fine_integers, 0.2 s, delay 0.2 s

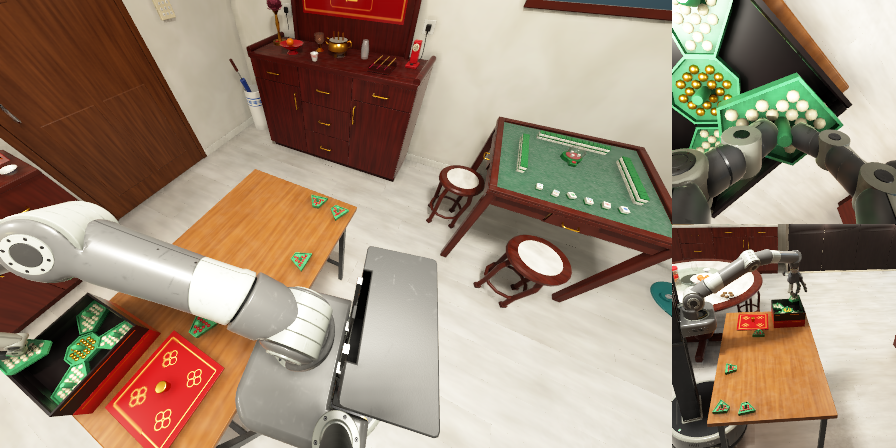R 760 211 182, 7 5 -100, 84 54 8, 7, tips 0 -16 176, 30 95 176, 0 14 178, -30 96 176. Base. Head -76 53. Camera -41 86 812, 15 -58 -80, -97 -25 0
75998,21119,18179,14820,27237,1168,703,0,-1619,17589,3034,9489,17644,0,1414,17813,-3034,9562,17624,0,0,0,-13212,9294

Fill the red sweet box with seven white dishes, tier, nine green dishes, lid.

76505,21863,17284,14763,27181,1278,0,0,-386,17116,3034,9452,17660,0,-421,16977,-3034,9553,17631,-3,-3,1,-13207,9293
